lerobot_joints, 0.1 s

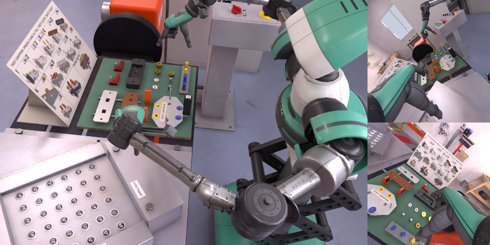R joints 61 90 -35 118 84 -68 28, 487 -351 209, 1 7 -100, 100 6 1, 72, tips 15 -12 123, 15 105 124, 6 44 74, -10 40 66, -21 39 60. L joints 104 45 -84 77 132 -71 -59, 570 114 218, 1 -22 -98, -4 98 -22, 96, tips 15 12 123, 23 -106 124, 6 -106 125, -10 -40 66, -21 -39 60. Torso joints 199. Base. Camera 480 752 951, -4 -68 -73, -100 -2 7
{"right_j1.pos": 61.1, "right_j2.pos": 90.2, "right_j3.pos": -35.5, "right_j4.pos": 118.1, "right_j5.pos": 84.1, "right_j6.pos": -67.9, "right_j7.pos": 27.9, "right_grip.pos": 75, "right_thumb_x.pos": 15.1, "right_thumb_y.pos": -12.3, "right_thumb_z.pos": 123.0, "right_index_x.pos": 15.5, "right_index_y.pos": 105.5, "right_index_z.pos": 123.8, "right_middle_x.pos": 5.9, "right_middle_y.pos": 43.5, "right_middle_z.pos": 74.0, "right_ring_x.pos": -10.1, "right_ring_y.pos": 40.4, "right_ring_z.pos": 66.3, "right_little_x.pos": -21.1, "right_little_y.pos": 39.5, "right_little_z.pos": 59.8, "left_j1.pos": 104.2, "left_j2.pos": 44.7, "left_j3.pos": -83.6, "left_j4.pos": 76.6, "left_j5.pos": 131.8, "left_j6.pos": -71.4, "left_j7.pos": -58.8, "left_grip.pos": 100, "left_thumb_x.pos": 15.1, "left_thumb_y.pos": 12.3, "left_thumb_z.pos": 123.0, "left_index_x.pos": 23.2, "left_index_y.pos": -105.6, "left_index_z.pos": 124.3, "left_middle_x.pos": 6.0, "left_middle_y.pos": -106.2, "left_middle_z.pos": 125.3, "left_ring_x.pos": -9.7, "left_ring_y.pos": -40.4, "left_ring_z.pos": 66.4, "left_little_x.pos": -20.9, "left_little_y.pos": -38.7, "left_little_z.pos": 59.9, "t1.pos": 199.2, "forward.pos": 0.0, "left.pos": 0.0, "turn_left.pos": 0.0}

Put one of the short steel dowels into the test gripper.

{"right_j1.pos": 74.8, "right_j2.pos": 86.0, "right_j3.pos": -49.9, "right_j4.pos": 118.3, "right_j5.pos": 81.3, "right_j6.pos": -68.8, "right_j7.pos": 26.0, "right_grip.pos": 75, "right_thumb_x.pos": 14.9, "right_thumb_y.pos": -12.0, "right_thumb_z.pos": 123.1, "right_index_x.pos": 15.7, "right_index_y.pos": 105.6, "right_index_z.pos": 124.2, "right_middle_x.pos": 5.9, "right_middle_y.pos": 43.5, "right_middle_z.pos": 73.9, "right_ring_x.pos": -10.2, "right_ring_y.pos": 40.6, "right_ring_z.pos": 66.2, "right_little_x.pos": -20.9, "right_little_y.pos": 39.4, "right_little_z.pos": 59.8, "left_j1.pos": 104.0, "left_j2.pos": 44.7, "left_j3.pos": -83.8, "left_j4.pos": 76.5, "left_j5.pos": 131.9, "left_j6.pos": -71.3, "left_j7.pos": -59.0, "left_grip.pos": 100, "left_thumb_x.pos": 15.1, "left_thumb_y.pos": 12.0, "left_thumb_z.pos": 123.1, "left_index_x.pos": 23.1, "left_index_y.pos": -105.7, "left_index_z.pos": 124.2, "left_middle_x.pos": 6.0, "left_middle_y.pos": -106.2, "left_middle_z.pos": 125.3, "left_ring_x.pos": -9.7, "left_ring_y.pos": -40.5, "left_ring_z.pos": 66.2, "left_little_x.pos": -20.7, "left_little_y.pos": -38.6, "left_little_z.pos": 59.9, "t1.pos": 200.7, "forward.pos": -0.1, "left.pos": 0.0, "turn_left.pos": 0.0}
